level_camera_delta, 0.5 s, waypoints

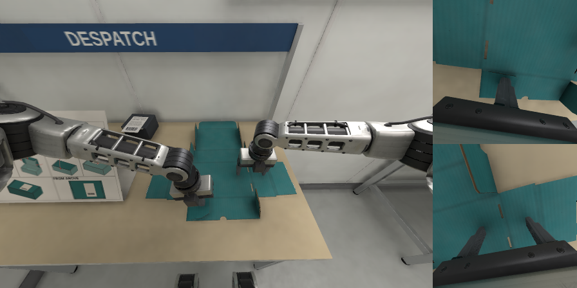R 131 463 306, -1 100 10, 100 1 0, 86. L -49 470 194, 18 98 0, 98 -18 1, 0. Base. Head -1 46. Camera 1311, 0 72 70, 100 0 0

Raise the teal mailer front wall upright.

R502523508501500499524 L499506493499500502500 B500500500
